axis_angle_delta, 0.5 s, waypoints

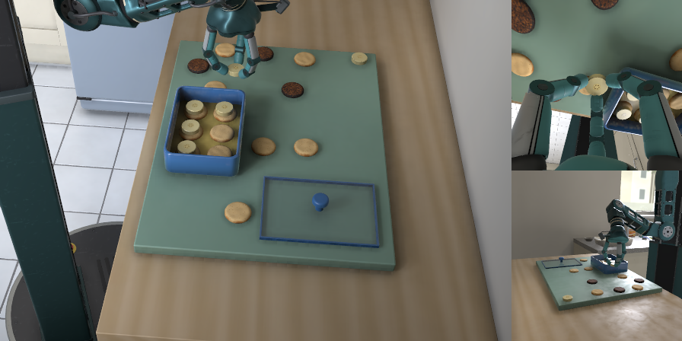R 304 -72 996, 4 -2 -100, -59 -81 -1, 27, tips 0 -22 152, 20 11 152, -18 10 152. Base. Camera -48 -1098 1829, 26 65 -72, 94 -33 4

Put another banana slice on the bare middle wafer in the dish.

position: -4.6 -9.8 1.1; rotation: -0.09 -0.13 -0.99 18.9; gripper: 1.2; thumb: 0.0 0.1 0.0; index: -0.3 -0.3 -0.1; middle: 0.3 -0.2 -0.1
base: 0.0 0.0 0.0
